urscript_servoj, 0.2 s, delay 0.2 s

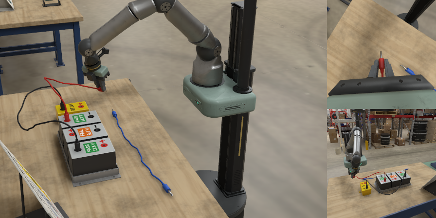R joints -22 41 -29 92 6 65 -45, 545 -31 938, -25 -21 -94, -62 78 -1, 16. Torso joints 521. Base. Camera 939 1844 1824, -31 -83 -46, -94 34 0
servoj([-0.3817, 0.7135, -0.5089, 1.6096, 0.1083, 1.1418, -0.7862])
rq_move(217)
set_torso([0.521])
set_base([0.000, 0.000, 0.0000])

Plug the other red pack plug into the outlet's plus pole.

servoj([-0.2580, 0.5189, -0.3558, 1.7393, 0.4188, 0.7873, -0.9123])
rq_move(254)
